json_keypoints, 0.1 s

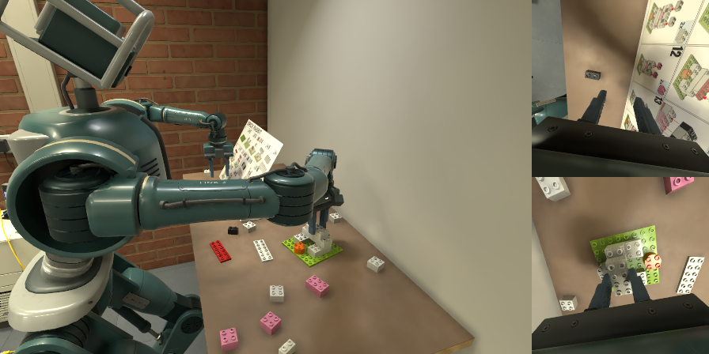R 550 -27 824, 1 0 -100, -96 -26 -1, 30. L 336 402 855, -1 0 -100, 100 -5 -1, 48. Base. Camera 191 -659 1287, 28 88 -39, 95 -30 0
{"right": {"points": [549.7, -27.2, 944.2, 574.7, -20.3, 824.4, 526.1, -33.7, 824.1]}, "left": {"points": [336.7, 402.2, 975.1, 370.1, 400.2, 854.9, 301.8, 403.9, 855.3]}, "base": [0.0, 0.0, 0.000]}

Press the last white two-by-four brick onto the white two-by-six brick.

{"right": {"points": [550.0, -27.2, 944.1, 569.9, -21.9, 824.1, 530.2, -32.8, 824.1]}, "left": {"points": [336.5, 402.1, 975.6, 370.0, 400.2, 855.5, 301.8, 403.8, 855.8]}}
